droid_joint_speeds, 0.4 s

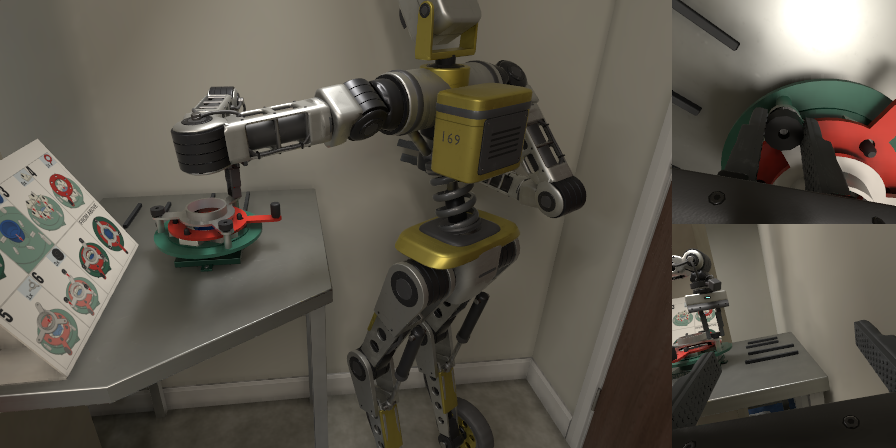R joints -46 -3 13 136 -67 63 -100, 256 -110 138, 60 76 25, 78 -63 5, 110. L joints 36 84 -35 122 -93 93 -63, 334 368 111, 0 0 -100, -99 13 0, 28. Torso joints 435. Base. Camera -626 771 514, 72 -53 -44, -59 -80 -1

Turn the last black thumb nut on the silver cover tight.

[0.00, 0.00, 0.00, 0.00, 0.00, 0.00, 0.00, 0.00, 0.00, -0.02, 0.01, -0.01, 0.00, 0.02, -2.10, 1.00, 0.000, 0.000, 0.000, 0.000]
